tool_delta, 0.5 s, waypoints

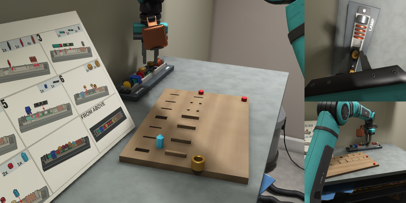R -5 289 1008, 0 100 0, 100 0 4, 26. Camera 358, 0 40 92, 100 -1 0

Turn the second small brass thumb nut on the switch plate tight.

R500499500500500480490
